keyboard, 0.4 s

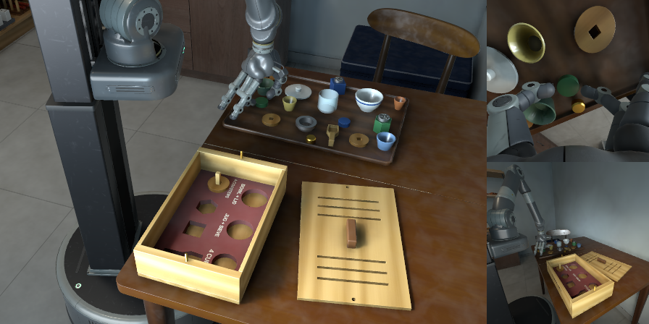R 61 919 1392, 0 100 0, -81 0 -59, 44, tips 0 -35 158, 30 124 157, 0 33 160, -30 125 157. Base. Camera 936, 0 64 77, 100 -1 0

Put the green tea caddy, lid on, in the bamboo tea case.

> f4 x2 thumb 0 3 0 middle 0 -3 -1
